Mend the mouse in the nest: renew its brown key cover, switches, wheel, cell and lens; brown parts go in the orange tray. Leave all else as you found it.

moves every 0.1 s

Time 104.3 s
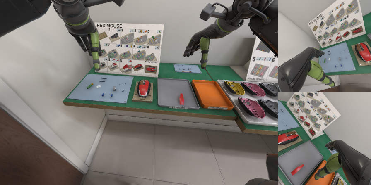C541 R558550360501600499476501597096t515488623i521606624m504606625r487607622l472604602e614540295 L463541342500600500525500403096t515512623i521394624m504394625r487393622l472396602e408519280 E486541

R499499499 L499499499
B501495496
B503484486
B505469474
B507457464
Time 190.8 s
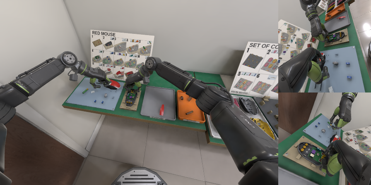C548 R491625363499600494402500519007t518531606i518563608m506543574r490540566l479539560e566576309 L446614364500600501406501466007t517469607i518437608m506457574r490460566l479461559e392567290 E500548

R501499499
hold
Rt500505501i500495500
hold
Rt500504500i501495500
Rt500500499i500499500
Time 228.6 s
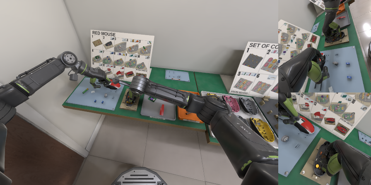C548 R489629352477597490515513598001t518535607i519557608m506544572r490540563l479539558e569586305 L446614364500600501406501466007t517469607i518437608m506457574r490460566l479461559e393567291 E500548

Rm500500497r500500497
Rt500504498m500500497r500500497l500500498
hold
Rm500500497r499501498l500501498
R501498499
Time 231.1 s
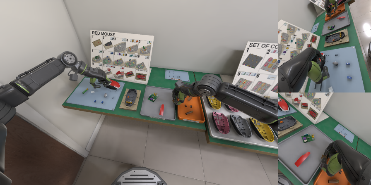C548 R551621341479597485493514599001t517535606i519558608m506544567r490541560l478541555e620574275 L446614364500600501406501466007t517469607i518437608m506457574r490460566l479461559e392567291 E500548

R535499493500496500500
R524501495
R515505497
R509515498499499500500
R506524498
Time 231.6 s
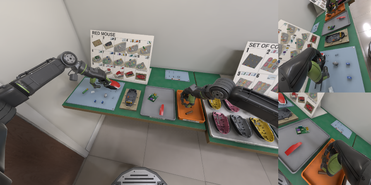C548 R562626339480596483490515598001t517535606i519558608m506544567r490541560l478541555e626571266 L446614364500600501406500466007t517469607i518437608m506457574r490460566l479461559e392567291 E500548

R502521499
R500514499
hold
hold
R500499499501500500500
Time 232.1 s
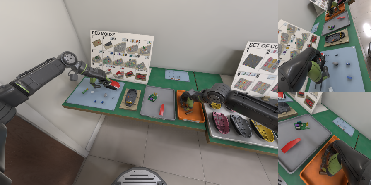C548 R562631339480596483489515598001t517535606i519558608m506544567r490541560l478541555e625573266 L446614364500600501406500466007t517469607i518437608m506457574r490460566l479461559e392567291 E500548

R500499499
hold
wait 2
R499499499t500502500i500497498m500500501
hold
R499499499
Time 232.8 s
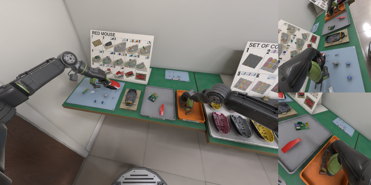C548 R562631339480597484489514598001t517535607i518557608m506544568r490541560l478541555e625573265 L446614364500600501406500466007t517469607i518437608m506457574r490460566l479461559e392567291 E500548

hold
hold
Rt500502499i500499499
Rt500500499i500500501
Rt500498500i500502500
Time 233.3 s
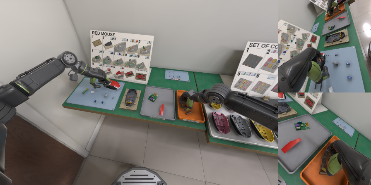C548 R562631339480597484489514598001t517534607i518557607m506544568r490541560l478541555e625573265 L446614364500600501406500466007t517469607i518437608m506457574r490460566l479461559e392567291 E500548

Rt500497500i500503500
Rt500498500m500500501r500500501l500500501
Ri499503500m500500502r500500502l500499502
Rm500500504r500500503l501498503
Rm500499504l501499503
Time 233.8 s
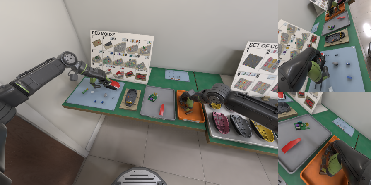C548 R562631339480597484489514598005t517532607i518561607m506544570r490541562l478540557e625573265 L446614364500600501406500466007t517469607i518437608m506457574r490460566l479461559e392567291 E500548

Rr500500502
Rm500500502r500500502l500500502
Rm500501502
hold
Rr500499501 L500499499e504512500
Le507519501
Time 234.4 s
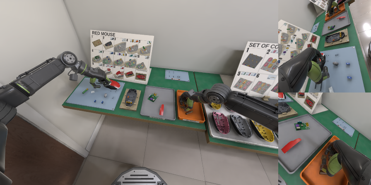C548 R562631339480597484489514598005t517532607i518562608m506544574r490541565l478539560e625573266 L446614364500600501406500466007t517469607i518437608m506457574r490460566l479461559e392569291 E500548

Rr500499501 Le507519500
L500499499e508518500
Le509518501
L501499499e510518501
Le509514501
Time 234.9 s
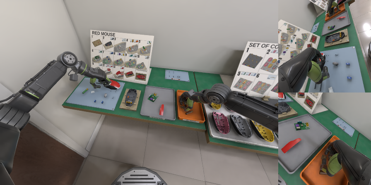C548 R562631339480597484489514598005t517532607i518562608m506544574r490540566l478539560e625573266 L446614364500600501406500466007t517469607i518437608m506457574r490460566l479461559e396579290 E500548

L500499499
hold
hold
R499491500 L498499499500497500500t500498499i500501499
R499483500500499499500 L496500500499493499500t501495498i501505498m500500499r500500498l500500499
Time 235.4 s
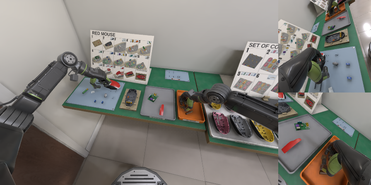C548 R562630339480597484489514598005t517532607i518562608m506544574r490540566l478539560e625573266 L446615364500600501407500464007t517469607i518437608m506457574r490460566l479461559e397581290 E500548

R500476501501495499500 L494501501498488499500t500497499i500502499m500499500r501500500l501500500
R502475502502491499500 L492501501498484499500t501494498i501505498m500500498r500500498l501500498
R504481503503487499500 L491501500498482499500t500502501i500499501m500500501r500500501l500500501
R504490503503484499500 L491501500498482499500t500499500i500502500m499500500r500500499l500500499
R504495504504482499500 L491501501498482498500t499503502i499497502m500500502r500500501l500500501
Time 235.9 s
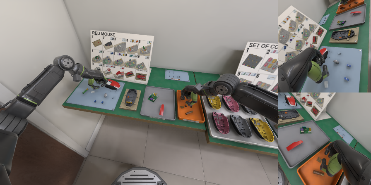C548 R563621341484597484472511595005t517532607i518562608m506544574r490540566l478539560e626569266 L442616365502600497420500440002t518466606i519441607m506457573r490460565l479461559e393582286 E500548

R504496504504482499500e500495503 L492501501498482498500i499498501r500500501
R504498504504482498500 L491502501498482499500
R504498504504482498500 L491501501498482499500t500501500
R504499503504482499500 L492501501498482499500
R505499503504482499500 L491501501498482499500
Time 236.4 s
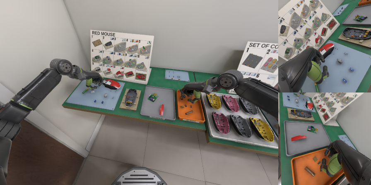C548 R566620343491599487442506581005t517532607i518562608m506544574r490540566l478539560e626568267 L437617366507600495445499417004t517467606i518439608m506457575r490460566l479461559e390582282 E500548

R505500503504482498500 L492502501498482499500
R505499503504482498500 L491502501498482499500
R505499504504483499500 L491502500498482499500
R505499504504483499500 L491501500498482499500
R505499503503482498500 L492501500498482499500
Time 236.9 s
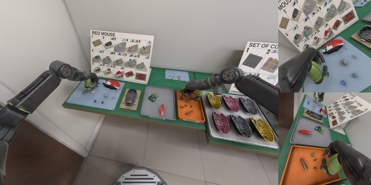C548 R569620346497600492419502558005t517532607i518562608m506544574r490540566l478539560e624570270 L433618367511599494476497403004t517467606i518439608m506457575r490460566l479461559e388583279 E500548

R504498503504482498500 L492501501498482499500
R504499503504482499500 L491502501498482499500
R505499503503483499500 L492502500498482498500
R504499502503487499500 L492503500498483498500
R502499501502491499500 L492504501498483499500
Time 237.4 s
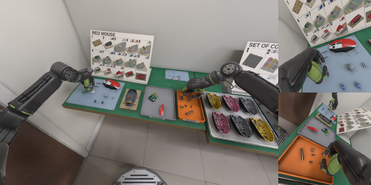C548 R571620348500600498405501531005t517532607i518562608m506544574r490540566l478539560e621572275 L429620368516599494509493401004t517467606i518439608m506457575r490460566l479461559e389584279 E500548

R501499500501495499500 L492506501498482499500
L492509500498483499500
L494513500498488500500
L497515499499494500500
L499511499
